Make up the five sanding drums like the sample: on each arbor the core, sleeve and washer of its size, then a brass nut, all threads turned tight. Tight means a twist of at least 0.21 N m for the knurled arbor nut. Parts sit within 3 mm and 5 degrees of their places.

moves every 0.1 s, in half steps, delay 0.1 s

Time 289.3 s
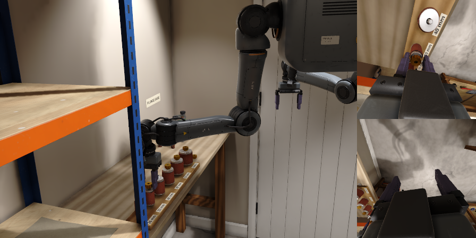C516 R637607651500600500599500489094e671568570 L470644527500600500600500494037e560585535

L501500502500394500500
L500500500498394501500
L499500498498394501500
L500500500500394500500
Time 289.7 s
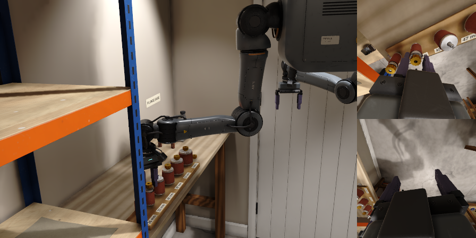C516 R637607651500600500599500489094e671568570 L470644527500600500579500562037e561585534

L500500500500394500500
L500500500500394500500
L500500500500394500500
L498500501500394500500
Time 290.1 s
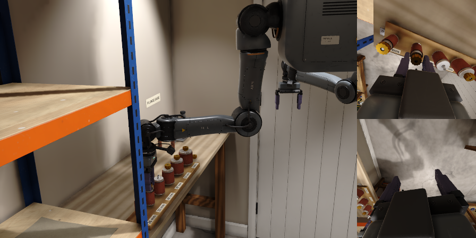C516 R637607651500600500599500489094e671568570 L470644527500600500508500600037e560585533

L500500500500394500500
L500500500500394500500
L500500500499394498500
L500500500499394498500
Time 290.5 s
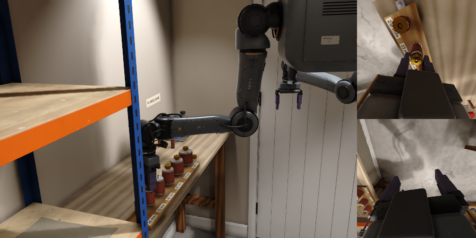C516 R637607651500600500599500489094e671568570 L470644527500600500425500566037e556585532

L500500500500394500500
L500500500500394500500e470496498
L498500501498394501500
L498500501498394501500e487498497
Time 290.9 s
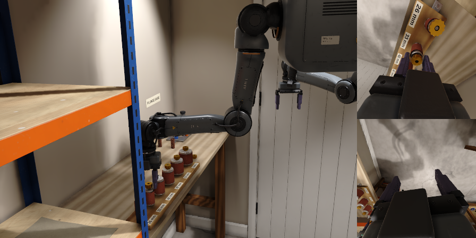C516 R637607651500600500599500489094e671568569 L470644527500600500400500500037e552584532

L502500499500394500500e501500498
L503502497500394500500e501500498
L499500498500394500500e499500498
L498500501500392500500e502500499
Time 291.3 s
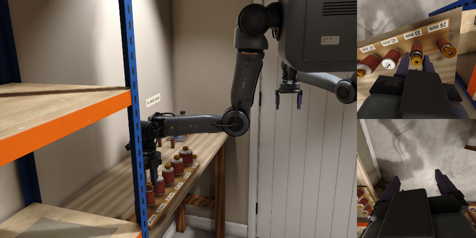C516 R637607651500600500599500489094e671568570 L470644527500600500432500427037e550584531

L501500502500394500500e500500500
L502500501500394500500e500500500
L500500500500392500500e500500500
L499500498500392500500e496500501
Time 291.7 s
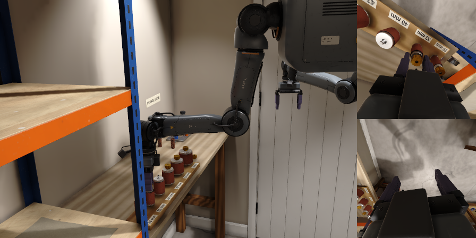C516 R637607651500600500599500489094e671568570 L470643527500600500508500400037e550584531

L500500500500394500500e492498500
L500500500500394500500e487498499
L498500501500418500500e492498500
L498500501500462500500
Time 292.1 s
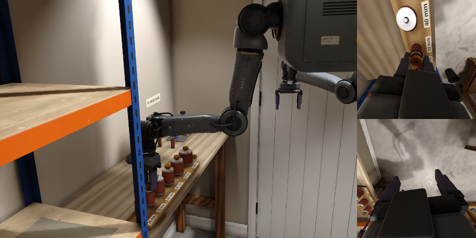C516 R637607651500600500599500489094e671568570 L470644527500600500577500436037e549584531

hold
hold
L500500500500500500478
hold
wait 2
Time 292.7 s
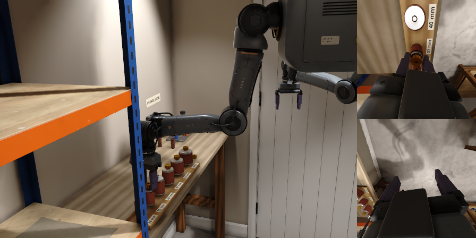C516 R637607651500600500599500489094e671568570 L470644527500600500583500444037e548584532

hold
hold
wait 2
L500500500500544500500
L500500500500590500500
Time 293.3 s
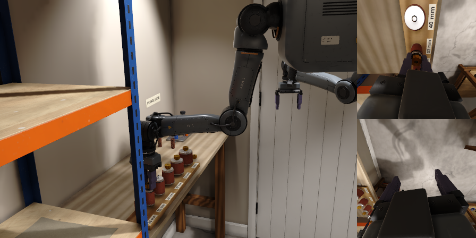C516 R637607651500600500599500489094e671568570 L470644527500600500583500444027e548584531

L500500500500604500500
L500500500500604500500
L500500500500604500500
L500500500500604500500
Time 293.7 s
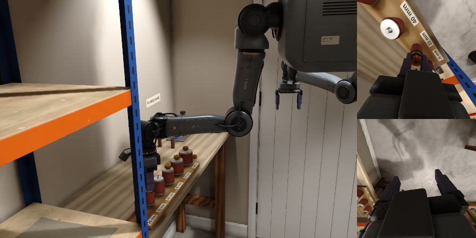C516 R637607651500600500599500489094e671568570 L470644527500600500523500403027e554584532

L500500500500604500500
L501500502500604500500
L501500502500604500500
L501500502500604500500
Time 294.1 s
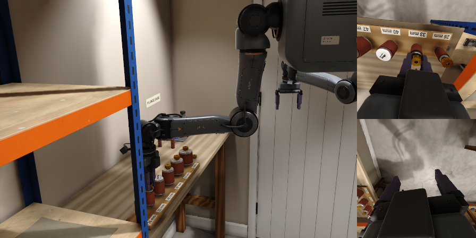C516 R637607651500600500599500489094e671568570 L470644527500600500437500422027e559585532

L501500502500602500500
L501500502500604500500
L501500502500604500500
L501500502500604500500
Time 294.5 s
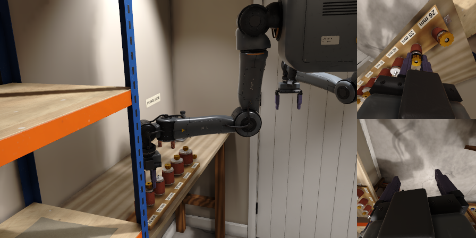C516 R637607651500600500599500489094e671568570 L470644527500600500402500481027e560585533

L501500504499604498500
L501500504499604498500
L503500503502604499500
L502500501501602498500
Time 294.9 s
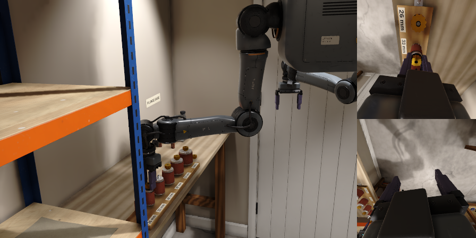C516 R637607651500600500599500489094e671568570 L470644527500600500418500558027e561585534

L502500501499604498500
L502500501499604498500
L502500501499604498500
L502500501499602498500
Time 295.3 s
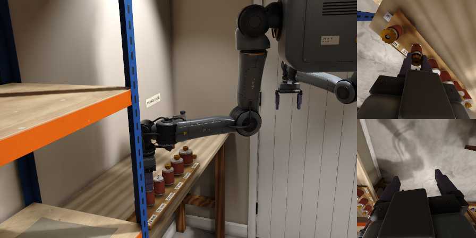C516 R637607651500600500599500489094e671568570 L470644527500600500495500600027e559585535

L502500501499604498500
L502500501499604498500
L502500501499602498500e475498500
L502500499500602500500
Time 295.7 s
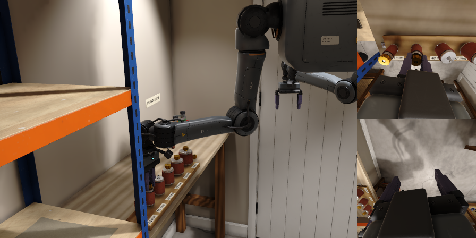C516 R637607651500600500599500489094e671568570 L470644527500600500561500579027e556585535

L502500499500604500500
L502500499500604500500
L502500499500604500500e483496498
L502500499500604500500e493498498
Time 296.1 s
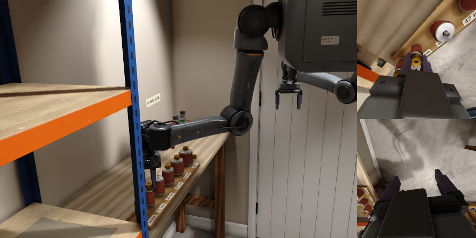C516 R637607651500600500599500489094e671568570 L470644527500600500600500501027e550584535

L502500499500604500500e498500501
L502500499500604500500e502502501
L500500500500604500500e502500499
L500500500500604500500e502500499
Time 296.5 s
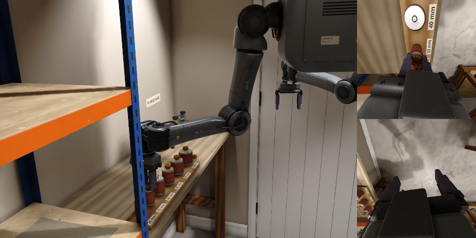C516 R637607651500600500599500489094e671568570 L470644527500600500577500436027e550584535

L500500500500604500500e500500500
L500500500500604500500e500500500
L500500500500604500500e498500501
L500500500500596500500
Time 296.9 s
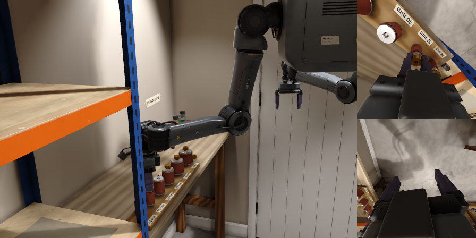C516 R637607651500600500599500489094e671568569 L470644527500600500507500400027e550584535

L501500502500560500500
hold
hold
L501500502500500500510
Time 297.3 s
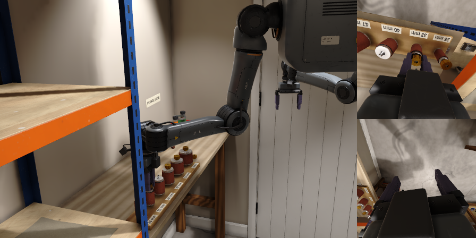C516 R637607651500600500599500489094e671568570 L470644527500600500462500408027e548584534

hold
hold
hold
L500500500500492500500
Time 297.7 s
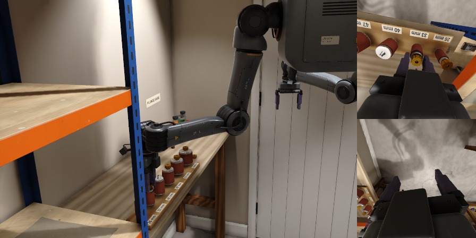C516 R637607651500600500599500489094e671568570 L470644527500600500461500408037e548584534

L499500498500454500500
L500500500500416500500
L500500500500400500500
L500500500500396500500
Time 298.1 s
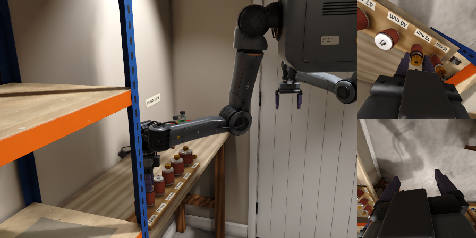C516 R637607651500600500599500489094e671568570 L470644527500600500504500400037e551584535

L500500500498396501500
L500500500498398501500
L500498500500398500500
L500500500500398500500
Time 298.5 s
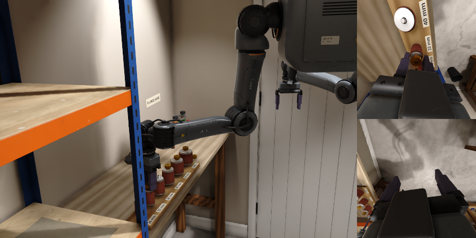C516 R637607651500600500599500489094e671568570 L470644527500600500575500434037e556585535

L500500500498398501500
L501500498498398501500
L500500500500398500500
L500500500500398500500
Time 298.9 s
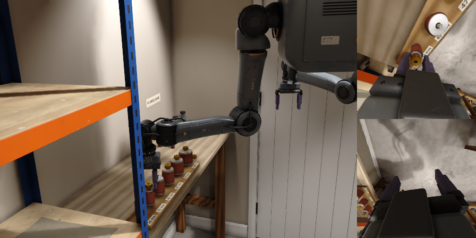C516 R637607651500600500599500489094e671568570 L470644527500600500600500507037e559585535

L500500500500398500500
L500500500500398500500
L500500500498398501500
L500498500498396501500
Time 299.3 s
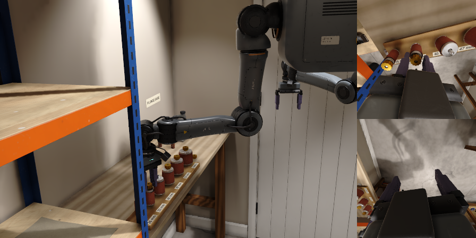C516 R637607651500600500599500489094e671568570 L470644527500600500564500577037e561585535

L500500500500398500500
L500500500500398500500
L498500501500396500500
L500500500500396500500
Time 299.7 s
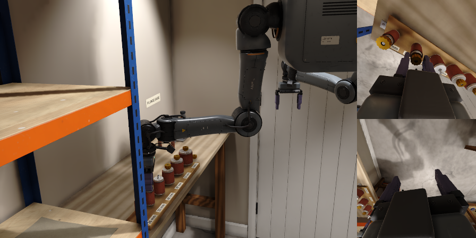C516 R637607651500600500599500489094e671568570 L470644527500600500490500600037e560585533

L500498500500398500500
L500498500500398500500
L500500500500398500500
L500500500499398498500
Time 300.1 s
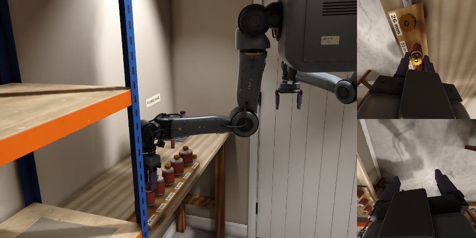C516 R637607651500600500599500489094e671568570 L470644527500600500422500562037e558585532

L500500500499398498500e469496494
L499500498500396500500
L498500501500396500500
L500500500500398500500e487498497
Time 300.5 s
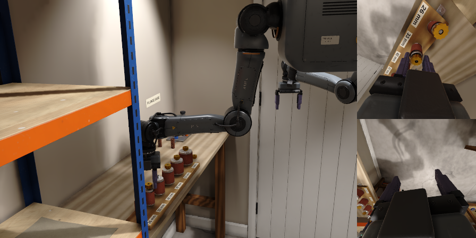C516 R637607651500600500599500489094e671568570 L470644527500600500401500487037e552584532

L499498498498398501500e497500495
L502500499499398498500e499500496
L500500500500398500500e502500499
L500500500500396500500e502500499
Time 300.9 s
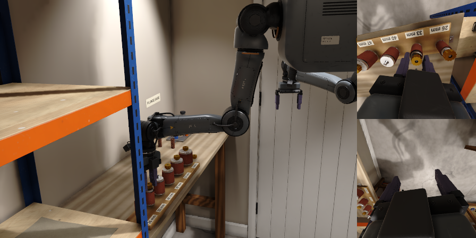C516 R637607651500600500599500489094e671568569 L470644527500600500440500420037e550584531

L501500502500396500500e502500499
L500500500500396500500e500500500
L500500500500396500500e498500499
L500500500500398500500e494498500
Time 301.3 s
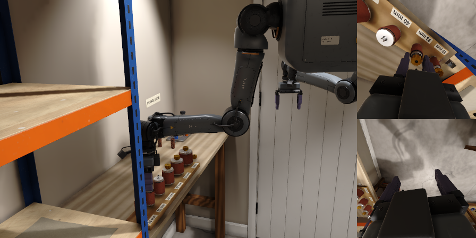C516 R637607651500600500599500489094e671568570 L470644527500600500525500403037e550584531

L500500500500398500500e491498498
L500500500500404500500e489498499
L500500500500440500500
hold
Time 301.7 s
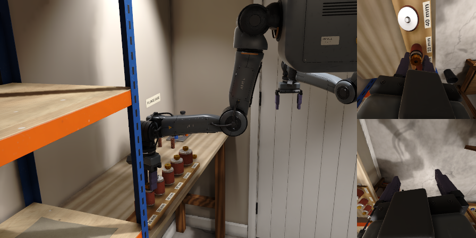C516 R637607651500600500599500489094e671568570 L470644527500600500577500436037e549584531

L500500500499498498500
L500500500499500498478
hold
hold
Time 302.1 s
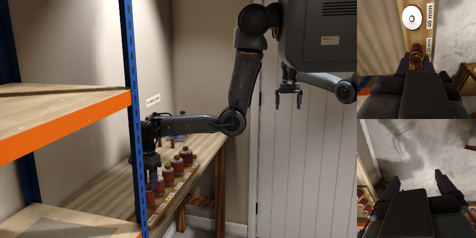C516 R637607651500600500599500489094e671568570 L470644527500600500580500439037e548584531

hold
hold
hold
hold
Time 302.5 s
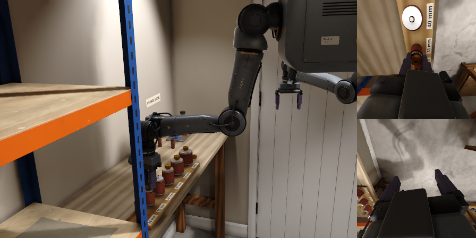C516 R637607651500600500599500489094e671568570 L470644527500600500579500439027e548584531

hold
L500500500500546500500
L500500500500592500500
L500500500500606500500
L500500500500606500500
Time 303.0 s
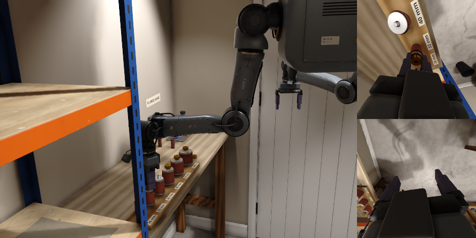C516 R637607651500600500599500489094e671568570 L470644527500600500536500407027e552584531

L500500500500606500500
L498500501500606500500
L498500501502606499500
L499500502502606499500
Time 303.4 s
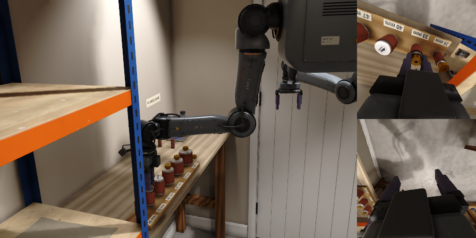C516 R637607651500600500599500489094e671568570 L470644527500600500465500406027e555585531

L499500502500606500500
L501500502502606499500
L501500502502606499500
L501500502502606499500
